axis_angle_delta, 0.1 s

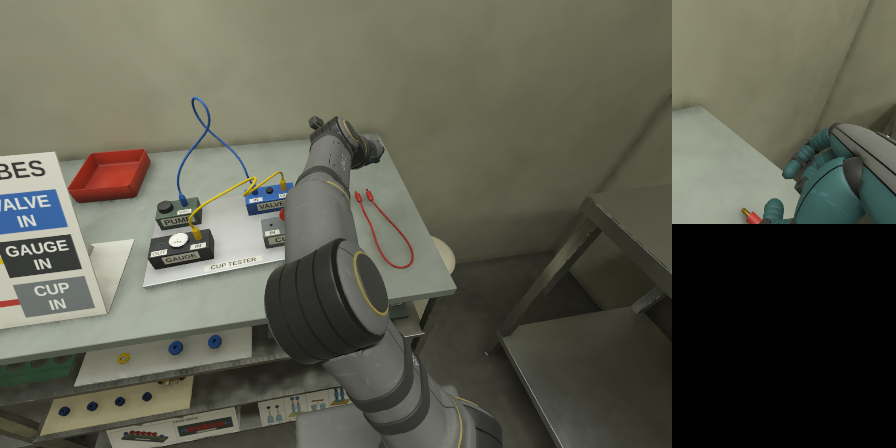R 602 -17 131, 50 7 -86, 29 -95 9, 12, tips 14 22 90, 14 57 92, 6 36 63. Base. Head -10 46. Camera 19 145 558, 68 -12 -72, -17 -98 0

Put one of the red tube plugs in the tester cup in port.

position: -0.1 -0.4 -3.6; gripper: 1.3; thumb: 0.0 0.0 0.0; index: 0.0 0.0 0.0; middle: 0.0 0.0 -0.1
head: 0.1 -0.1
